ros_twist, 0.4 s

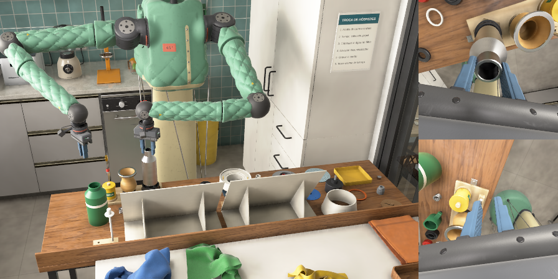R 451 -508 1032, 0 0 -100, -87 -50 0, 21. L 499 -216 1039, -1 0 -100, -50 -87 0, 38. Base. Camera 2303 -352 2081, -85 20 -48, 23 97 1

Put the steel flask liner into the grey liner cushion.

right_twist: {linear: {x: 0.000, y: 0.000, z: 0.000}, angular: {x: 0.00, y: 0.00, z: 0.00}}
right_gripper: {position: 0.021}
left_twist: {linear: {x: 0.001, y: 0.000, z: -0.040}, angular: {x: 0.00, y: 0.00, z: 0.00}}
left_gripper: {position: 0.029}
cmd_vel: {linear: {x: 0.000, y: 0.000}, angular: {z: 0.000}}
